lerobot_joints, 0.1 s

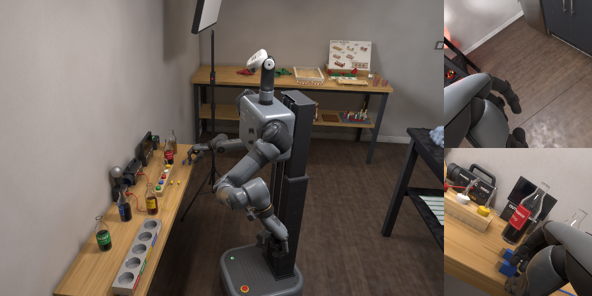R joints -51 1 7 126 7 -18 13, 316 -424 30, 41 -7 -91, 81 -43 40, 18, tips 17 30 124, 25 64 125, 6 64 125, -13 40 67. L joints 47 0 74 114 -70 -104 61, 258 581 250, 26 3 -96, 85 -49 22, 10, tips 17 -28 108, 26 -65 109, 6 -44 75, -13 -41 67. Torso joints 717. Base. Camera 631 1294 1084, -24 -84 -49, -96 28 1
{"right_j1.pos": -50.7, "right_j2.pos": 0.8, "right_j3.pos": 6.9, "right_j4.pos": 125.8, "right_j5.pos": 7.1, "right_j6.pos": -17.9, "right_j7.pos": 12.9, "right_grip.pos": 18, "right_thumb_x.pos": 17.0, "right_thumb_y.pos": 29.8, "right_thumb_z.pos": 123.9, "right_index_x.pos": 25.1, "right_index_y.pos": 64.1, "right_index_z.pos": 124.8, "right_middle_x.pos": 5.6, "right_middle_y.pos": 63.9, "right_middle_z.pos": 124.5, "right_ring_x.pos": -13.1, "right_ring_y.pos": 39.7, "right_ring_z.pos": 66.8, "left_j1.pos": 46.9, "left_j2.pos": 0.4, "left_j3.pos": 74.1, "left_j4.pos": 114.1, "left_j5.pos": -70.0, "left_j6.pos": -104.3, "left_j7.pos": 60.9, "left_grip.pos": 10, "left_thumb_x.pos": 17.0, "left_thumb_y.pos": -28.2, "left_thumb_z.pos": 107.8, "left_index_x.pos": 25.6, "left_index_y.pos": -64.6, "left_index_z.pos": 108.9, "left_middle_x.pos": 5.6, "left_middle_y.pos": -44.0, "left_middle_z.pos": 74.6, "left_ring_x.pos": -13.1, "left_ring_y.pos": -40.5, "left_ring_z.pos": 66.6, "t1.pos": 716.6, "forward.pos": 0.0, "left.pos": 0.0, "turn_left.pos": 0.0}

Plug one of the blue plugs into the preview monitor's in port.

{"right_j1.pos": -50.6, "right_j2.pos": 0.8, "right_j3.pos": 6.9, "right_j4.pos": 125.6, "right_j5.pos": 7.1, "right_j6.pos": -17.7, "right_j7.pos": 12.9, "right_grip.pos": 19, "right_thumb_x.pos": 17.1, "right_thumb_y.pos": 29.5, "right_thumb_z.pos": 124.0, "right_index_x.pos": 24.9, "right_index_y.pos": 63.5, "right_index_z.pos": 124.8, "right_middle_x.pos": 5.6, "right_middle_y.pos": 63.9, "right_middle_z.pos": 124.5, "right_ring_x.pos": -13.1, "right_ring_y.pos": 39.7, "right_ring_z.pos": 66.9, "left_j1.pos": 46.9, "left_j2.pos": 0.4, "left_j3.pos": 74.1, "left_j4.pos": 114.1, "left_j5.pos": -70.0, "left_j6.pos": -104.3, "left_j7.pos": 60.9, "left_grip.pos": 10, "left_thumb_x.pos": 16.9, "left_thumb_y.pos": -28.1, "left_thumb_z.pos": 107.8, "left_index_x.pos": 25.5, "left_index_y.pos": -65.0, "left_index_z.pos": 108.5, "left_middle_x.pos": 5.6, "left_middle_y.pos": -44.0, "left_middle_z.pos": 74.2, "left_ring_x.pos": -13.3, "left_ring_y.pos": -40.9, "left_ring_z.pos": 66.5, "t1.pos": 716.6, "forward.pos": 0.0, "left.pos": 0.0, "turn_left.pos": 0.0}
